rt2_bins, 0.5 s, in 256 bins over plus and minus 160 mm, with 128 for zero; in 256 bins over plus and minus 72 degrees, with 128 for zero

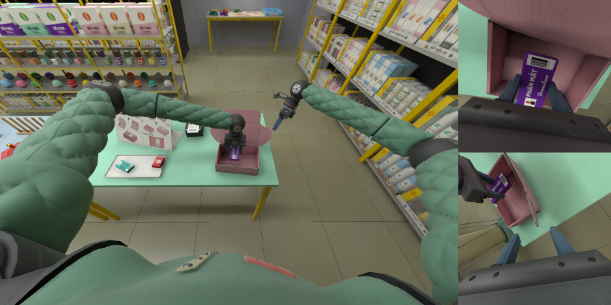R 814 -181 234, -21 35 -91, 90 -29 -32, 61. L 709 34 114, 0 0 -100, 3 -100 0, 55. Base. Head 6 50. Camera 144 6 791, 63 7 -77, 10 -99 0

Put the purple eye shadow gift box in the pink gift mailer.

0 128 127 128 128 128 128 114 136 64 128 128 129 123 135 128 128 128 128 128
